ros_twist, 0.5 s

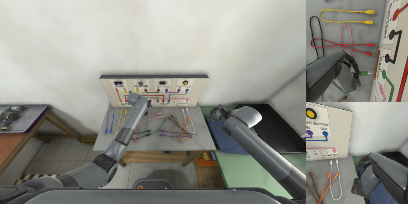R 472 -351 165, 13 35 -93, 81 -57 -10, 10, tips 17 28 108, 26 65 109, 6 44 75, -13 40 66. L 608 46 68, 58 -58 -57, 42 -38 82, 0, tips 17 -39 107, 25 -54 109, 6 -44 68, -13 -42 60. Base. Head 0 49. Camera 128 0 698, 66 0 -75, 0 -100 0

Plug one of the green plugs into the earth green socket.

right_twist: {linear: {x: 0.000, y: 0.000, z: 0.000}, angular: {x: 0.00, y: 0.00, z: 0.00}}
right_gripper: {position: 0.010}
right_thumb: {thumb_x: 0.000, thumb_y: 0.000, thumb_z: 0.000}
right_index: {index_x: 0.000, index_y: 0.000, index_z: 0.000}
right_middle: {middle_x: 0.000, middle_y: 0.000, middle_z: 0.000}
right_ring: {ring_x: 0.000, ring_y: 0.000, ring_z: 0.000}
left_twist: {linear: {x: 0.013, y: -0.001, z: -0.006}, angular: {x: -0.02, y: 0.00, z: 0.02}}
left_gripper: {position: 0.000}
left_thumb: {thumb_x: 0.000, thumb_y: 0.000, thumb_z: 0.000}
left_index: {index_x: 0.000, index_y: 0.000, index_z: 0.000}
left_middle: {middle_x: 0.000, middle_y: 0.000, middle_z: -0.002}
left_ring: {ring_x: 0.000, ring_y: -0.002, ring_z: -0.004}
cmd_vel: {linear: {x: 0.000, y: 0.000}, angular: {z: 0.000}}
head: {pan: 0.00, tilt: 0.00}
